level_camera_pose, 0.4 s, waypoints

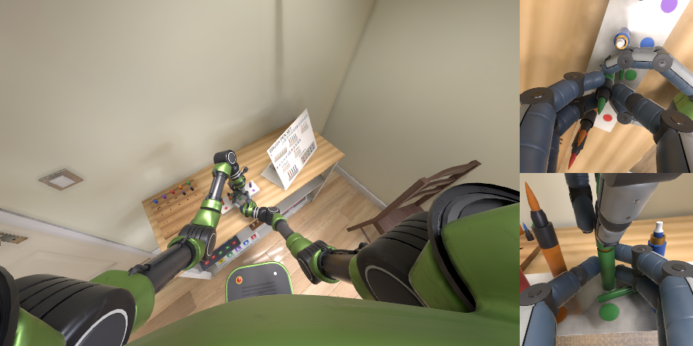R -126 874 426, -59 10 80, 81 0 59, 8, tips 0 -12 144, 12 13 146, -12 13 146. L -124 828 428, -13 99 8, 78 15 -61, 6, tips 0 13 145, 12 -10 146, -12 -9 146. Base. Camera 939, 0 84 54, 100 0 0
R469718357441510580581500559008t500500500i500500500m500500500 L469707357487599508578515439006t500500500i500500500m500500500 B500500500

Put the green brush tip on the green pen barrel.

R469719356441510580581500559000t500521490i500481490m500479490 L469707358485599501599515498019t500507500i500493501m500492501
